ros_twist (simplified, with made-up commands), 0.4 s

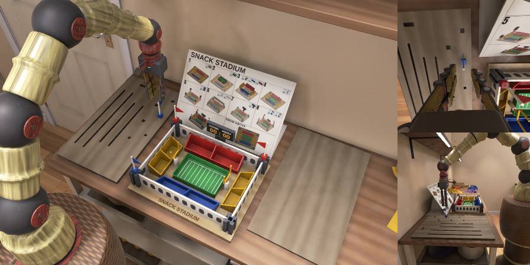R 673 86 145, 0 0 -100, 5 -100 0, 33. Base. Camera -91 -569 1085, 55 34 -76, 51 -86 -1

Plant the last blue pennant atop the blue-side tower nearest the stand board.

twist: {linear: {x: -0.003, y: -0.001, z: -0.102}, angular: {x: 0.00, y: 0.00, z: 0.00}}
gripper: {position: 0.033}
cmd_vel: {linear: {x: 0.000, y: 0.000}, angular: {z: 0.000}}
